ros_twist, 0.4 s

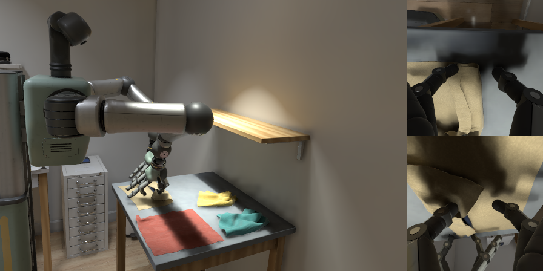R 391 56 29, -3 36 -93, -100 -1 3, 48, tips 0 -34 144, 23 103 129, 0 32 147, -23 101 131. L 438 221 19, -3 0 -100, 100 1 -3, 48, tips 0 34 145, 23 -103 129, 0 -32 147, -23 -100 131. Base. Camera 72 -1086 560, 42 88 -22, 91 -42 7

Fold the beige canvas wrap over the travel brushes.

right_twist: {linear: {x: -0.008, y: 0.044, z: 0.003}, angular: {x: 0.00, y: 0.00, z: 0.00}}
right_gripper: {position: 0.048}
right_thumb: {thumb_x: 0.000, thumb_y: 0.000, thumb_z: 0.000}
right_index: {index_x: 0.000, index_y: 0.000, index_z: 0.000}
right_middle: {middle_x: 0.000, middle_y: 0.000, middle_z: 0.000}
right_ring: {ring_x: 0.000, ring_y: 0.000, ring_z: 0.000}
left_twist: {linear: {x: 0.000, y: 0.000, z: 0.000}, angular: {x: 0.00, y: 0.00, z: 0.00}}
left_gripper: {position: 0.051}
left_thumb: {thumb_x: 0.000, thumb_y: 0.000, thumb_z: 0.000}
left_index: {index_x: 0.000, index_y: 0.000, index_z: 0.000}
left_middle: {middle_x: 0.000, middle_y: 0.000, middle_z: 0.000}
left_ring: {ring_x: 0.000, ring_y: 0.000, ring_z: 0.000}
cmd_vel: {linear: {x: 0.000, y: 0.000}, angular: {z: 0.000}}
